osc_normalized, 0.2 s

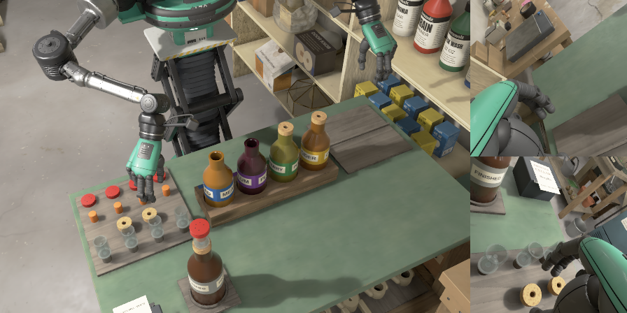R 554 -323 130, -1 0 -100, 74 -67 0, 49, tips 15 15 125, 24 79 126, 6 79 125, -10 40 66, -21 39 59. L 521 341 257, 0 -1 -100, -100 -7 0, 53, tips 15 -13 124, 24 -80 126, 7 -81 125, -10 -40 66, -22 -40 59. Base. Camera 1367 -437 1043, -65 27 -71, 41 91 -3

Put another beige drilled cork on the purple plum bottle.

[-0.018, -0.110, -0.177, -0.003, 0.003, -0.106, -0.03, 0.000, 0.000, 0.000, 0.000, 0.000, 0.000, 0.000, 0.000, 0.000, 0.000, 0.000, 0.000, 0.000, 0.000, 0.000, 0.000, 0.000, 0.000, 0.000, 0.000, 0.000, -0.10, 0.000, 0.000, 0.000, 0.000, 0.000, 0.000, 0.000, 0.000, 0.000, 0.000, 0.000, 0.000, 0.000, 0.000, 0.000, 0.000, 0.000, 0.000]
